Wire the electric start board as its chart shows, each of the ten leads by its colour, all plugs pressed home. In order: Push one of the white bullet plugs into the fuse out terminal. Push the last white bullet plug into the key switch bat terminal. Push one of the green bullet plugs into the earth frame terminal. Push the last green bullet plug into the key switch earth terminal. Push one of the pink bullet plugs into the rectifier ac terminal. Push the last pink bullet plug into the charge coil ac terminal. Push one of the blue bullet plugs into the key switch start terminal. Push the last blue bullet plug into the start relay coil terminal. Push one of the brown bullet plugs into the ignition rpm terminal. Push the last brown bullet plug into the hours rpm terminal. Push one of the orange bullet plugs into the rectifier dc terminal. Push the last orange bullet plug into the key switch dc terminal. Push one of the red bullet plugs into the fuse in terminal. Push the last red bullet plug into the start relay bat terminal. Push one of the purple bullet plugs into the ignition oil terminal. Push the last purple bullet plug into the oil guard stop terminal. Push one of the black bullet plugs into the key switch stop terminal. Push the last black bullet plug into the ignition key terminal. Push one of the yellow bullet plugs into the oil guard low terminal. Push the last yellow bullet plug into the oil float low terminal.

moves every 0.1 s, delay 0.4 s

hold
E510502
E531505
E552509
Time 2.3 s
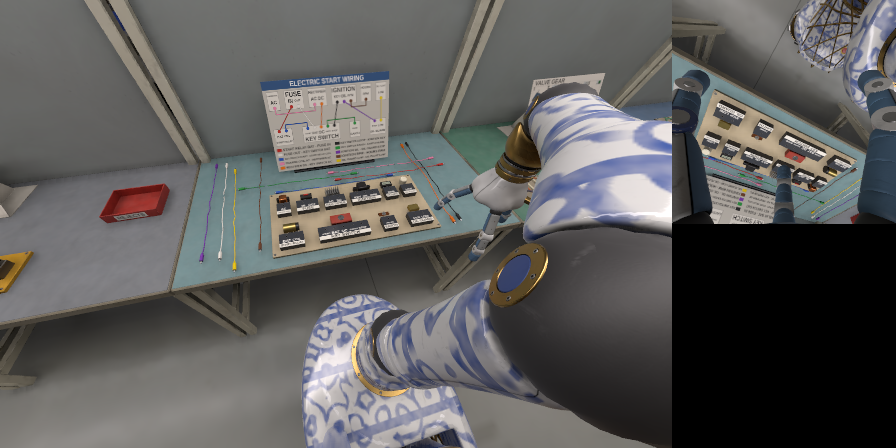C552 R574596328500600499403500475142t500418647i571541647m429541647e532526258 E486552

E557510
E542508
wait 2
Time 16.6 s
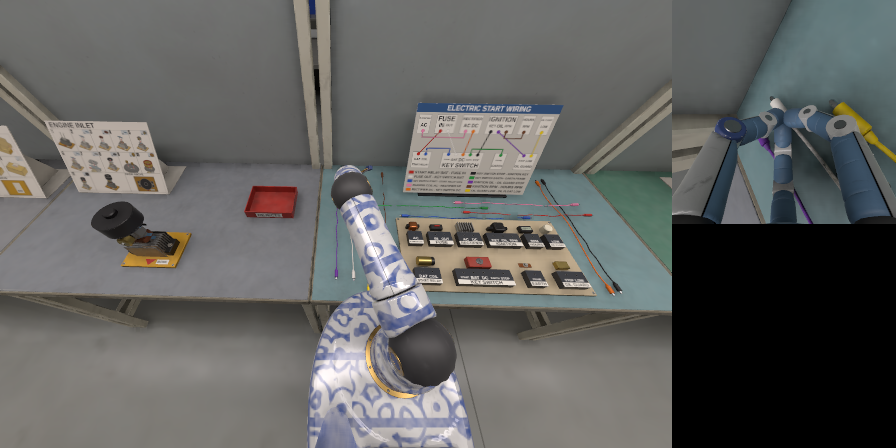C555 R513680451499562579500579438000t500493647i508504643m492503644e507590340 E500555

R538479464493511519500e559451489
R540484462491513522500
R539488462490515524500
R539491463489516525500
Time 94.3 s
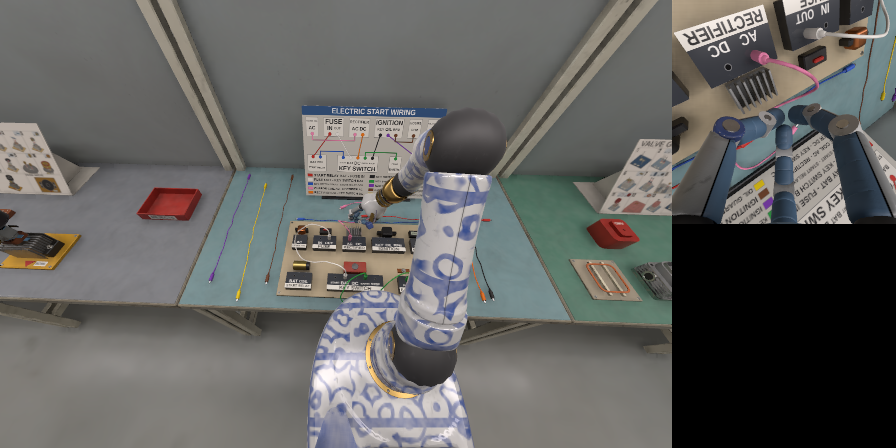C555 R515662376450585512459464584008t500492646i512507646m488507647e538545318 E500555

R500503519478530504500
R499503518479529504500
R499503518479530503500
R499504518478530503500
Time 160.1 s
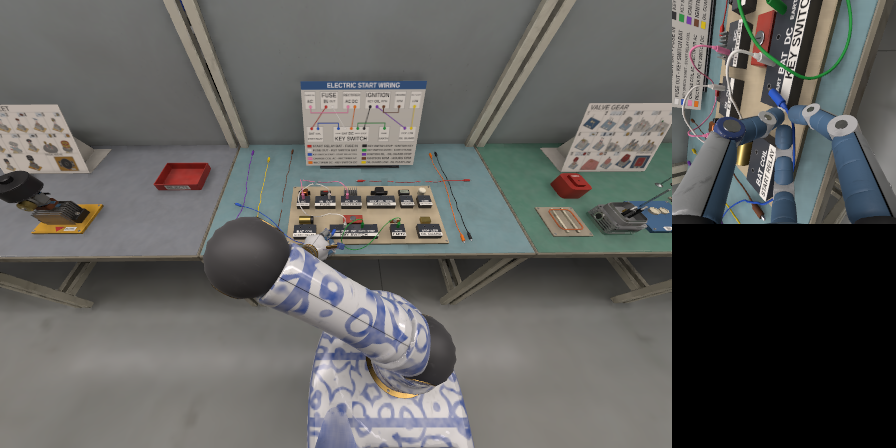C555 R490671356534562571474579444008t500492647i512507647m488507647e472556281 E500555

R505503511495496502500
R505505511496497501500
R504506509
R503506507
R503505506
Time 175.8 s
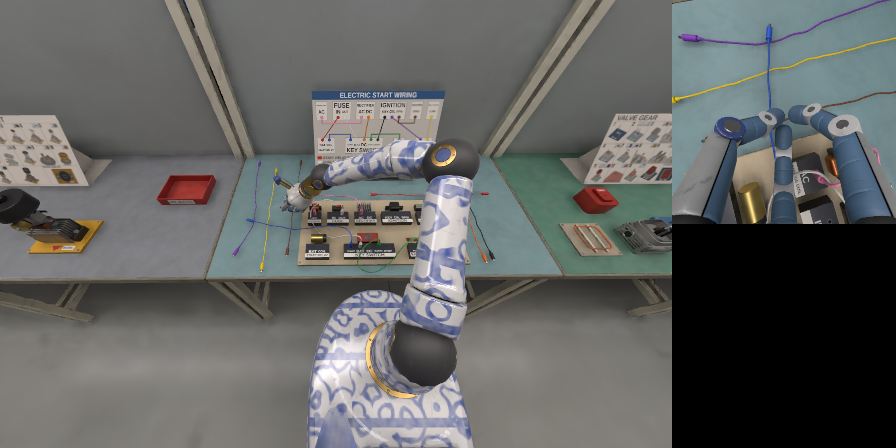C555 R448657382441578520567533567007t500492647i512507647m488506646e548568336 E500555

R460516506476526511500
R460520506478524510500
R469525505485517507500
R481527503492510504500
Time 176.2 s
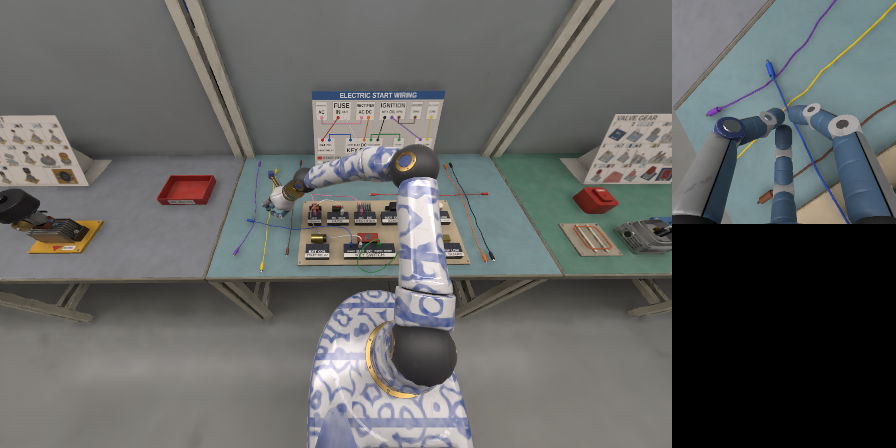C555 R429664384436575516577562514007t500492647i512507647m488506646e534575341 E500555

R492522501
R497513500
R500506500500500500500
hold
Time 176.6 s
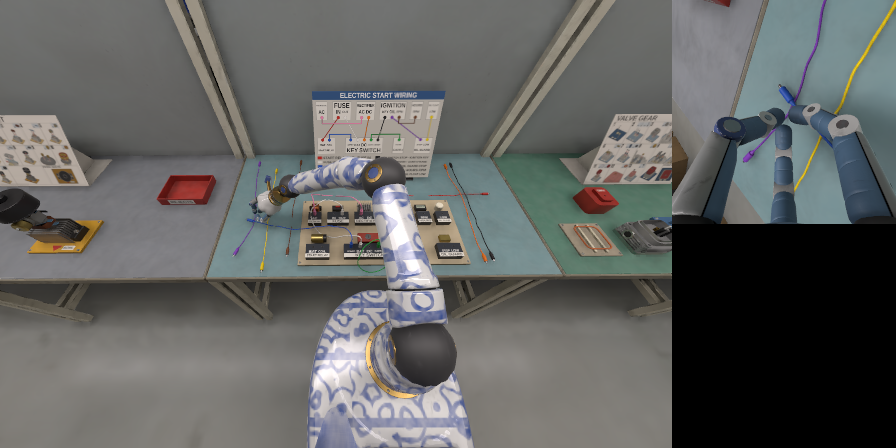C555 R418673386434573515572568485007t500492647i512507647m488506646e522586343 E500555

hold
hold
hold
hold
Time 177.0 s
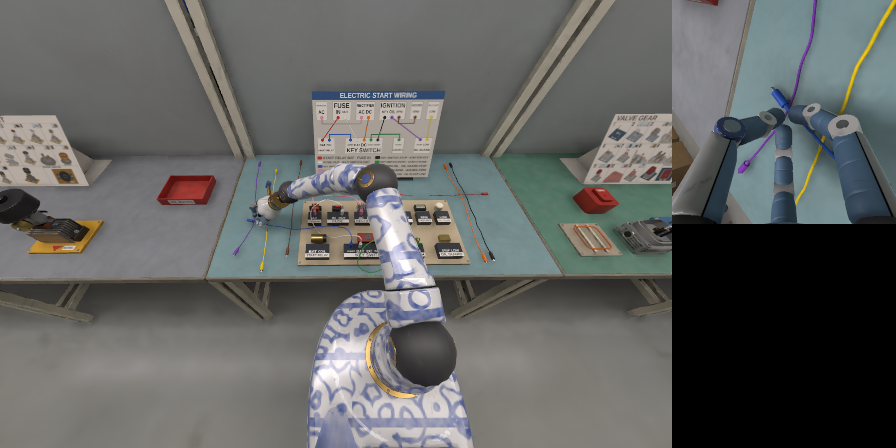C555 R418677386433573515571568484007t500492647i512507647m488506646e521589344 E500555

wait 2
R498501500500501500500
R495503500500502500500
R491506499500504500500
R488509499500507500500
R487510499500507500500
R488511499500506500500
R492511499500504499500
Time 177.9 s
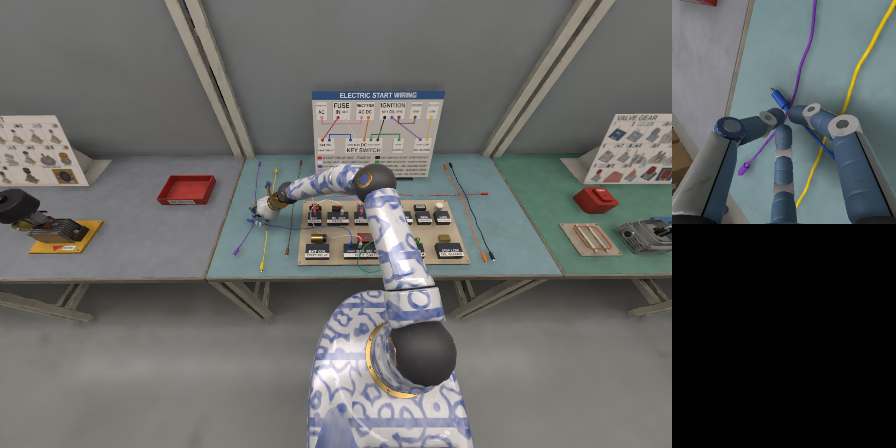C555 R416678386434573517571568482007t500492647i512507647m488506646e518588343 E500555

R495510500
R498507500
R500505500e496502499
R499504500500500500500t500501499e496500498
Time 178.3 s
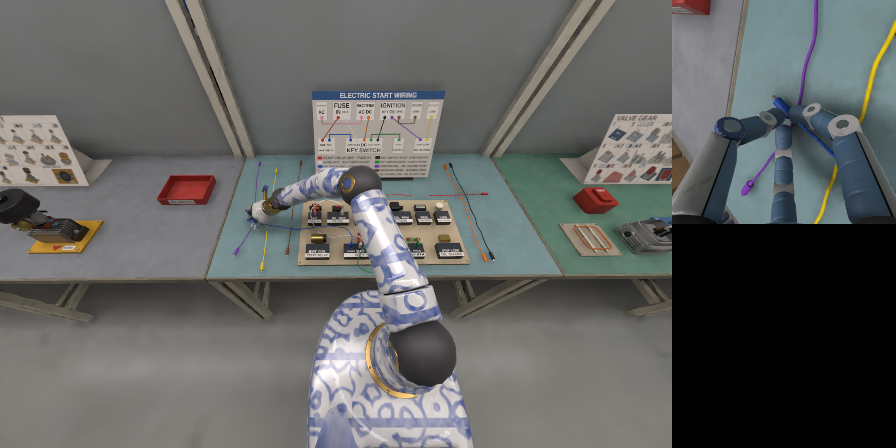C555 R411682386435573522569568476007t500492647i512507647m488506646e509588340 E500555

Rt500503498
Rt500504497
Rt500505497
hold
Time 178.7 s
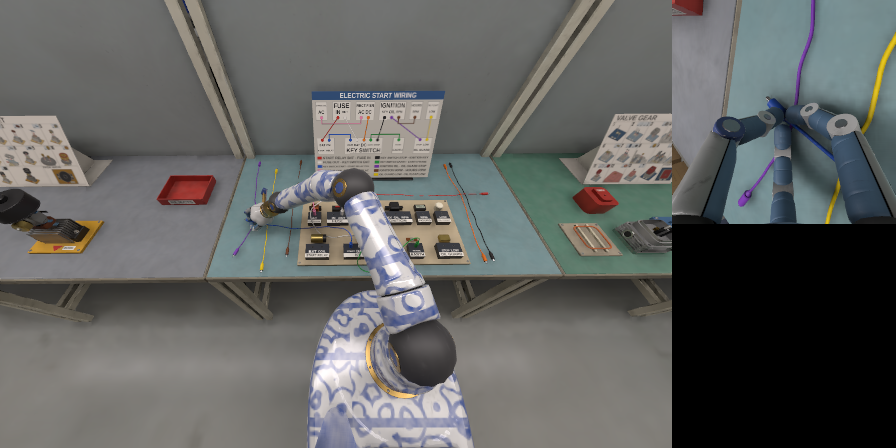C555 R410684386436573523569568476007t500491647i511504645m488505646e507589340 E500555

Rt500504499
Rt500502501
Rt500499502i499501501m502501501
Rt500498501i484492490m517492490
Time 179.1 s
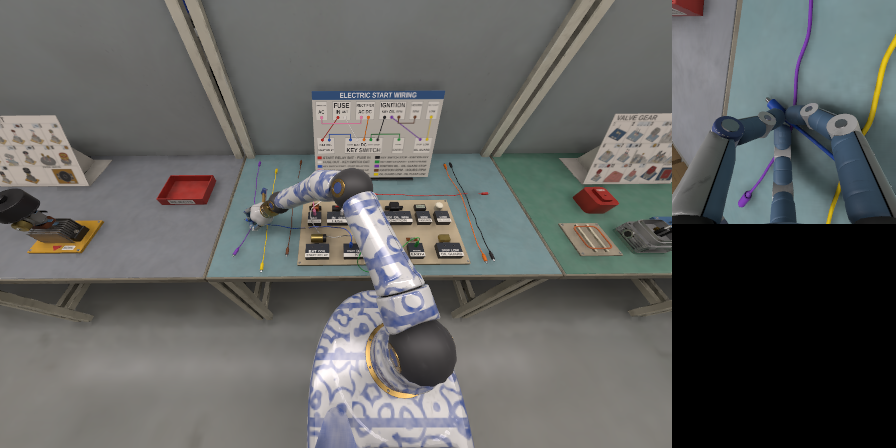C555 R410684386436573523569568476005t500493645i511504645m488505646e506589340 E500555

Rt500500499
Ri483493489m515493490
Rt500504498i483495489m516494489
Rt500506497
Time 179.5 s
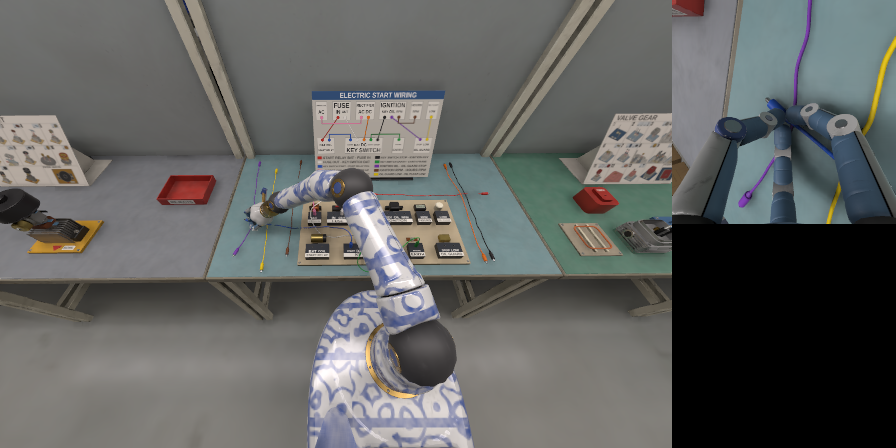C555 R410684386436573523569568476005t500492647i510504646m489505646e506589340 E500555

Rt500509497
Rt500511496
Rt500512495
hold
hold
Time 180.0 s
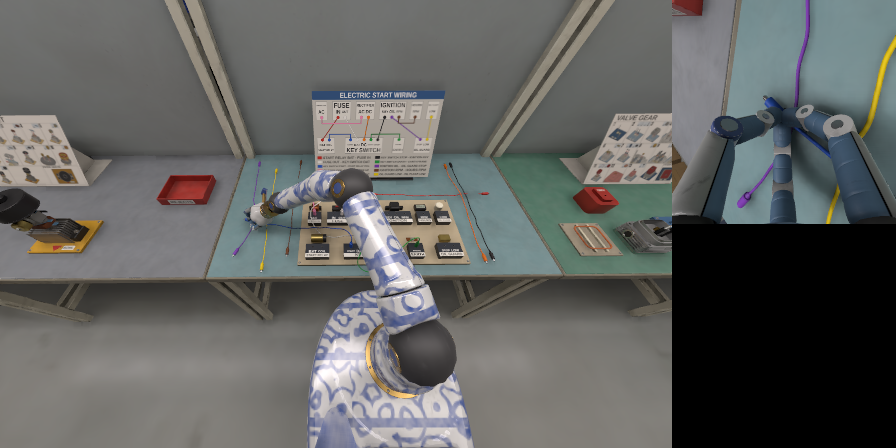C555 R410684386436573523569568476000t500491647i507502644m493503644e507589340 E500555

R501499499
R501494499
R500486500
R500480500
R500483500
R500489500
R500494500
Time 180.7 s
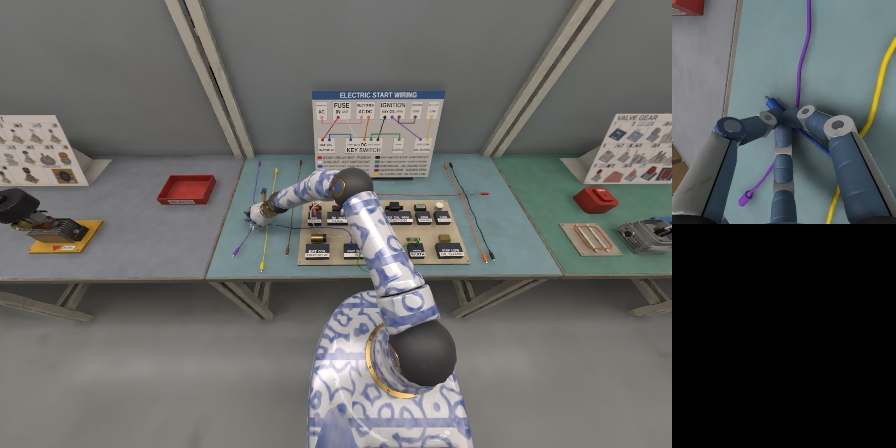C555 R410683386436573523569568476000t500492647i507503644m493503644e507586339 E500555

hold
hold
hold
R505495497
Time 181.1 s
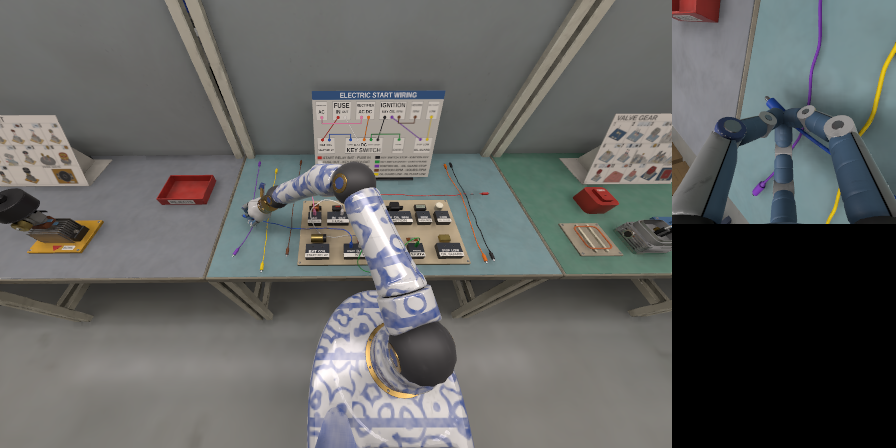C555 R410676386436573523569568476000t500492647i507503644m493503644e508583338 E500555

R511489494502499498500
R521481489506495492500
R529476483510490486500
R536476479513486481500
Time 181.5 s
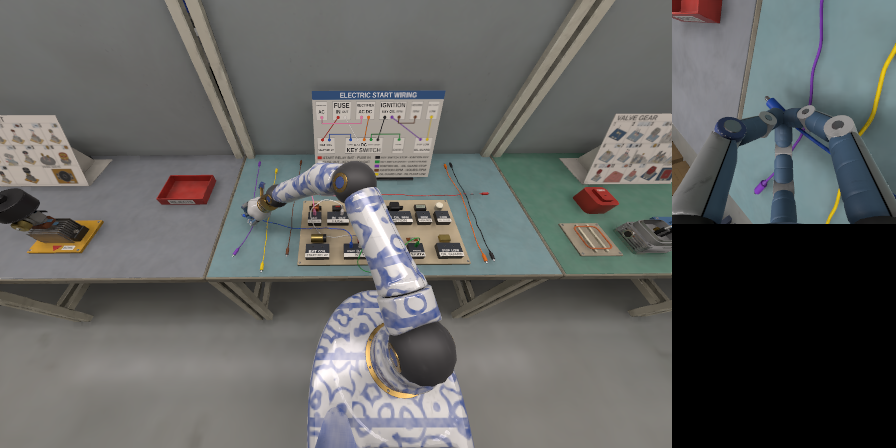C555 R411676385436573523569568476000t500492647i507503644m493503644e508581338 E500555

R539480478515484477500
R539484478515482474500
R538487479515480472500e486466461
R537490480513480472500
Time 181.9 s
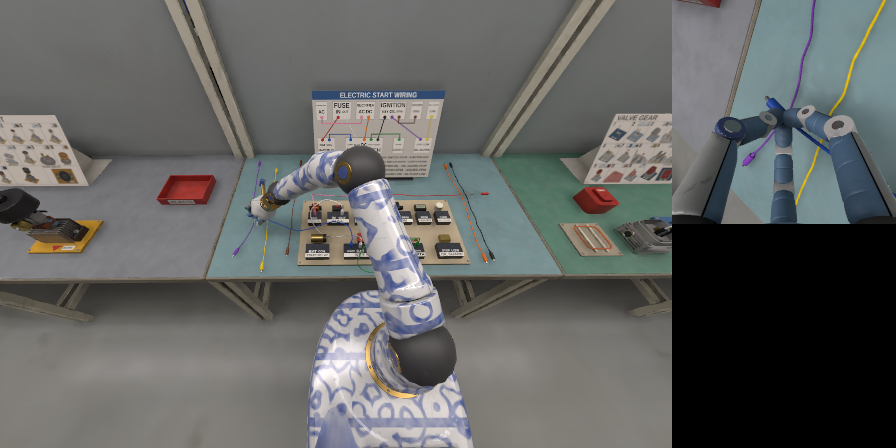C555 R423667379446580526582557494000t500492647i507503644m493503644e509564329 E500555

R537492480511480471500
R536493480509479470500
R536493480508479470500
R537493479506479470500
